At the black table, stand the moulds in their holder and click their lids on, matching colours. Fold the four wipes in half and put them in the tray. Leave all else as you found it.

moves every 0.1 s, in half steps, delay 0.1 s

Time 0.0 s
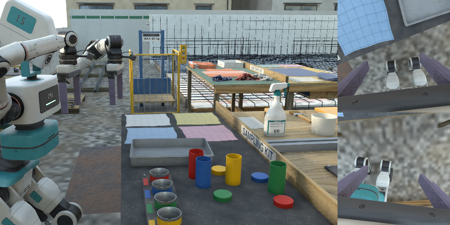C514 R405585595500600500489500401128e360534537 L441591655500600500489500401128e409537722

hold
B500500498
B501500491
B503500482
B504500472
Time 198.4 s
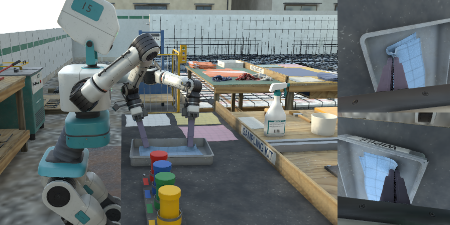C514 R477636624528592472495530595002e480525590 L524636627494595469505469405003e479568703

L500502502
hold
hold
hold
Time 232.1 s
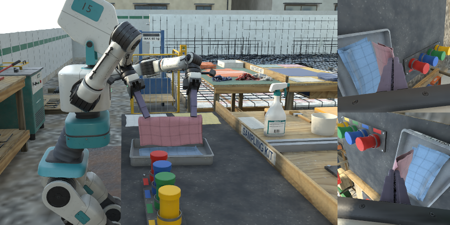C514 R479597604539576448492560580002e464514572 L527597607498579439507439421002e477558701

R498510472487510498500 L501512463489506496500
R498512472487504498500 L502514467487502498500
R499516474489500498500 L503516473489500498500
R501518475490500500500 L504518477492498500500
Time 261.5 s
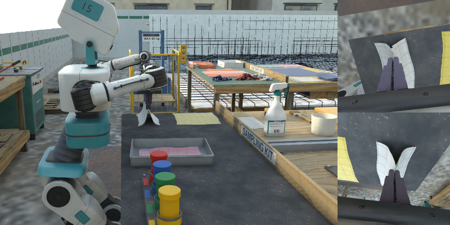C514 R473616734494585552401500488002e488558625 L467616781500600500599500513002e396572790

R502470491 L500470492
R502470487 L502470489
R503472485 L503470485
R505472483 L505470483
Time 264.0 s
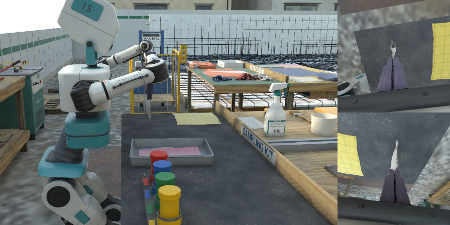C514 R474602728494585552401500488002e489552619 L469602775500600500599500512002e403567790

R501498485500502500500 L505498483500502500500
R502498479500504500500 L506498478
R502498477498504500500 L506498476500504500500
R503498475 L507498472
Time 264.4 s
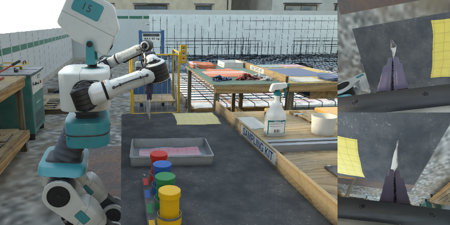C514 R475602724495585552400500490002e490551615 L470602770500600500600500510002e404566790

R502498471498504500500 L510496469500504500500e512484498
R502498469 L510496467498506500500e514482497
R501498465498504500500 L511496463498506500500e516484497
R503496463498506500500 L513498461498506500500
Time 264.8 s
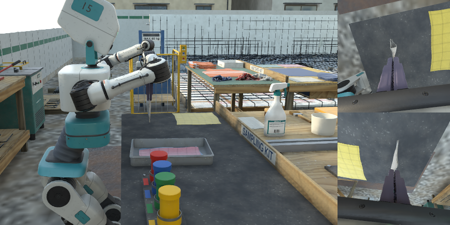C514 R475602717497586551400500493002e491549609 L472601763499600500600501506002e408562789

R504496460498506500500 L512496457500506500500
R504496456498506500500 L513496453500506500500
R503496453498506502500 L517498450498506500500
R502496451498508500500 L519496449498508498500
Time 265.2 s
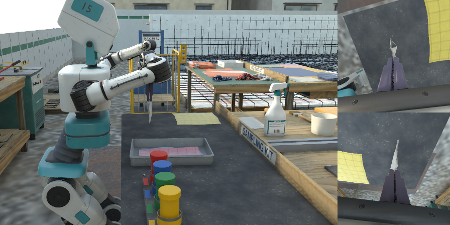C514 R476601708499586550400500498002e492548600 L475601753499600500600501502002e414558788

R502496451498508500500 L519496449498508498500
R502496451498506500500 L517496450498508500500
R504496450498506500500 L518496447498508500500
R504496450496508501500e493488454 L518496447500508500500e536474485
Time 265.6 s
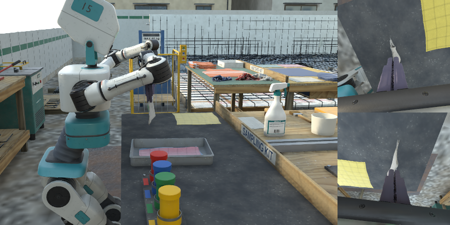C514 R477600698501587550400500502002e492547593 L478600743499600499600501496002e419555786

R502496451496508501500 L519496449500508498500e535472481
R502496451498508500500 L519496449498508498500
R504496450498510500500 L521496449498510498500
R504496448498512498500 L522496449498512498500
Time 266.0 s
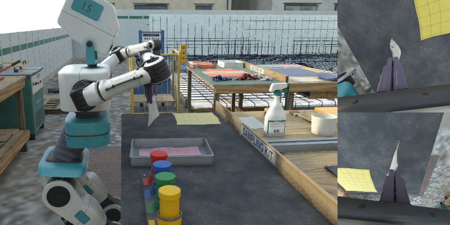C514 R478599686505588548400500510002e490545580 L483599731500600498599500489002e429549781

R504496446496514499500 L522496449498514498500
R506496446496516499500 L521496451498514498500
R506496446496518499500 L523496451497514496500
R503494444495518497500 L525496450499514496500
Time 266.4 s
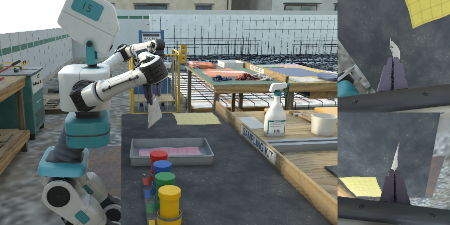C514 R479598676510588546402501520002e488544573 L487598721501600497598499480002e436547777

R503494442495516497500 L525496450499514496500e533480469
R503496442496516499500 L525496450497514496500
R503496442494516499500e475490458 L525496452497514496500
R503496444494516499500e474488462 L528496454500512498500
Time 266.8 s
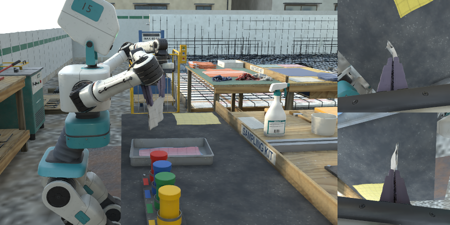C514 R480596662518589542406504533002e482542561 L493597708503600495595496468002e445543769

R501498445494518499500 L528496456500512498500
R501500445494518499500 L528496456499514496500
R500498447491518498500 L528498458499514496500
R498500449492516500500 L529498460501512496500
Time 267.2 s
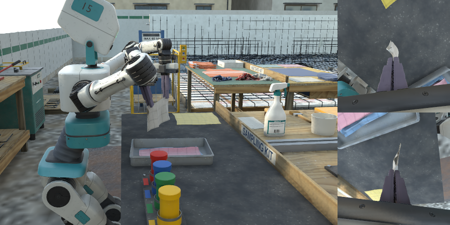C514 R481595652525589537411507545002e477541553 L499596697503600493591494459002e453541762

R499502453492516500500 L529498460501512496500
R499502455490518500500 L529498460501512496500
R498502458487520498500 L529498460501514496500
R498502460487520496500 L529500460499516494500
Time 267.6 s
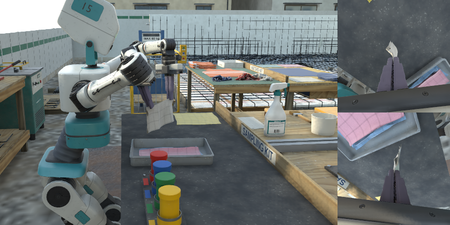C514 R481595643531590530418510556002e473540550 L504596686504600492586492449002e460541753

R499502462487520496500 L530500457496516491500e519496470
R497502466487520498500 L532500457496518491500
R498502468489520498500 L532498455496518491500
R498500468489520498500 L532500455494518491500
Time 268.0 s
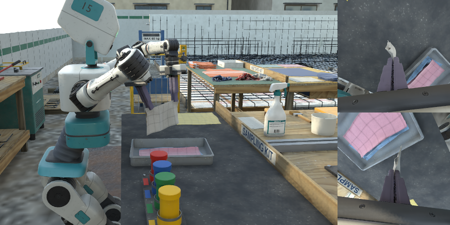C514 R481595637538591519427517566002e472536550 L510596675507599487578486438002e464541746

R498500468489520498500 L532498455494518491500
R497500472489520496500e491474514 L532500455494518491500
R497502472489520496500e491472516 L531500453494520491500
R497500472489520498500 L530498453494520491500
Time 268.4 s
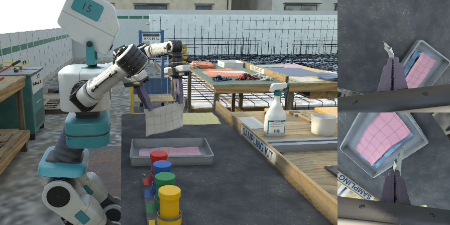C514 R481595631543590507438524575002e470531552 L516596664510598480567479429002e468543739

R497500472489520498500 L527498452494518491500
R498500472489520498500 L527500452494518491500
R497500474489518498500 L524498455495518493500
R497502482 L515498473497510495500
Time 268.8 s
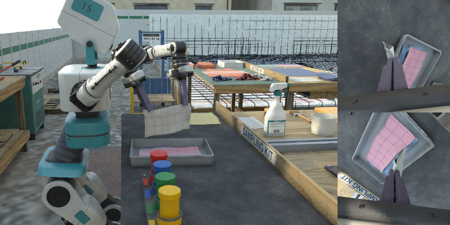C514 R481595625545589495450530581002e469528555 L520596653511596474555473421002e472545732

R496502493496504501500
R498500498498502500500
hold
hold
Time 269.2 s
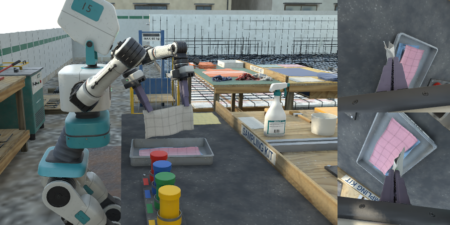C514 R481595624546589494452531582002e469527556 L521596651511596473553471420002e472546731

hold
hold
L505500507
R499502494496504501500 L509500494499504496500
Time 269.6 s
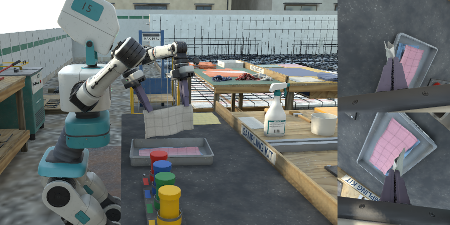C514 R481595624546589493452531582002e469527556 L521596651512596473553471420002e472546731

R497502482492512500500 L513500471497512495500
R497500474489516498500 L515498454493516493500
R497500472487518498500 L514498448491516494500
R497500474486518501500 L513500444489516494500
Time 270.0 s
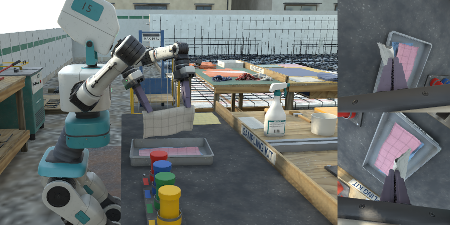C514 R481595619546587483461537584002e469525559 L523596642511594467543466417002e474548725

R497500474485518499500 L511500443489518494500
R497502474487518498500 L511500441489518494500
R497502474487518498500 L509500441487518494500e506508468
R497502476487518498500e492480520 L508502439487518494500e506512466
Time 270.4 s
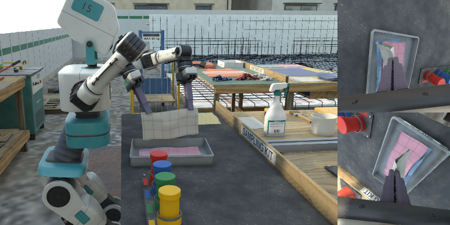C514 R480595614544584469473546585002e469522563 L525596629509590457530457415002e476551718

R497502476487516498500e480470520 L506502440487516494500
R497502474487516498500e482474520 L506502440487516496500
R497502474489518496500e493484518 L507502442487518496500
R499504474489518496500e502492518 L506504446489518494500
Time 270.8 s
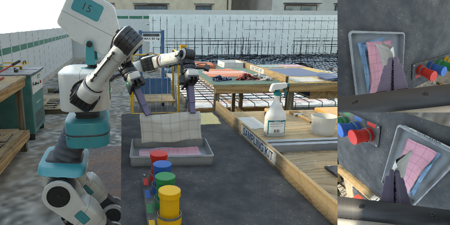C514 R480596608540580456485554583002e466518568 L526596616505585448518448416002e477555709

R499504474489516498500e497490517 L506504450489516494500
R497504474489514498500e491484514 L505504454489514496500
R497504476489512498500e487482517 L504504458489512496500
R499508476490508500500e492490512 L503508465489508496500
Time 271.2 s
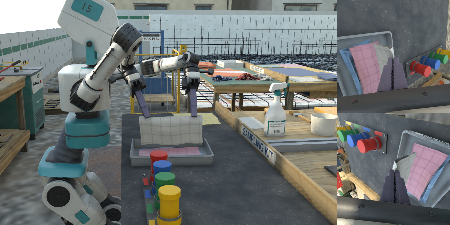C514 R480597602536575445495560580002e464515571 L527597606502581441507441419002e477559701

R499512476490504502500 L504512469489504498500
R499516476490502502500 L505514473489500498500
R500518478492500502500 L503518475491498498500
R500518482494500501500 L502518481491500498500
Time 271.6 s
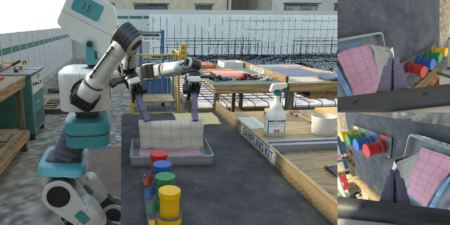C514 R480599598535572440496565576002e465515572 L528600600502577436505436423002e478562699

R499518484494502501500 L502518481494500499500
R499516486494502501500 L503516485494498499500
R499514486494500501500 L502516487494500499500
R500512488 L502512491
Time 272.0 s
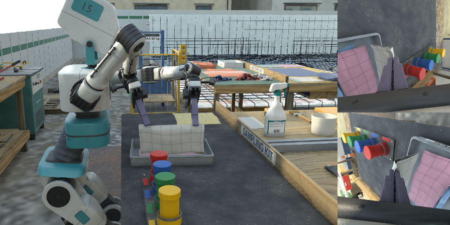C514 R480603594534569437496569573002e468517574 L528604596502573432504432427002e478567699

R500508492498500500500 L503508493498500500500
R499506496498500500500 L501506496498498500500
R498502498
hold
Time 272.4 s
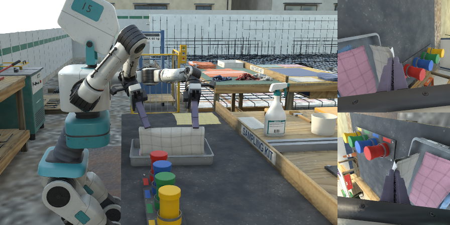C514 R480605593535568436496570572002e469517574 L528606595502572431505431428002e478568698

hold
hold
hold
hold
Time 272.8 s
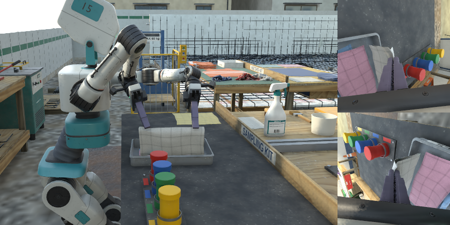C514 R480605593535568436496570572002e468517574 L528606595502572431505431428002e478568698

hold
hold
hold
hold
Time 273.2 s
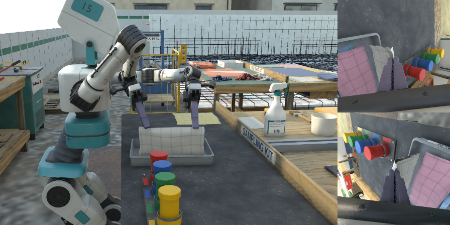C514 R480605593535568436496570572002e468517574 L528606595502572431505431428002e478568698

hold
hold
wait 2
R498504502 L500504502
R497510505502502502500 L499508506502500500500
